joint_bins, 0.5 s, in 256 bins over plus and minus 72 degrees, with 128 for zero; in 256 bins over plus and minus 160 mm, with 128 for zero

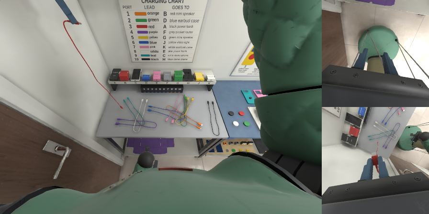R joints 123 2 -100 86 118 -92 143, 676 228 1403, 7 -14 -99, -89 -45 1, 15. L joints -32 7 -31 130 -10 -99 13, 249 41 708, -2 -2 -100, -27 -96 2, 40. Torso joints 801. Base. Head -9 54. Camera 130 -10 1550, 57 -10 -81, -16 -99 0

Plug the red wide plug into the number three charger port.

128 128 128 128 128 128 128 0 128 128 128 128 128 128 128 93 128 128 128 128 128 128
